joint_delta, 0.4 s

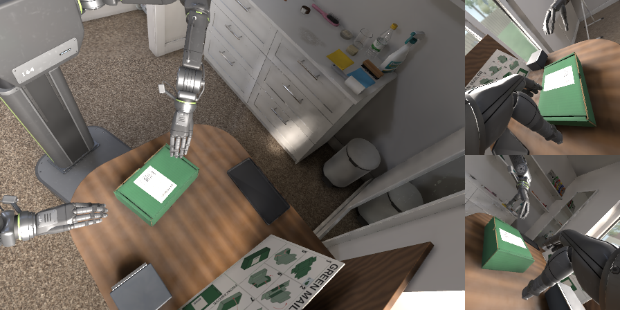R joints 21 74 -37 109 138 -26 -73, 492 -235 141, 34 47 -82, 48 66 57, 81, tips 12 -11 103, 17 86 105, 3 90 105, -10 90 102, -24 88 86. L joints 107 43 -121 105 100 -27 -5, 523 84 151, 4 -6 -100, -49 87 -7, 81, tips 12 10 103, 18 -89 104, 3 -90 105, -11 -90 102, -23 -85 87. Torso joints 732. Base. Camera 787 -272 888, -11 51 -86, 81 55 22

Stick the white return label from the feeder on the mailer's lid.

R502500499499498500502500t500500501i500503499m500500500r500500500l500500500 L502668506531523513426500t500500500i500500500m500500500r500500500l499498499 B500500500
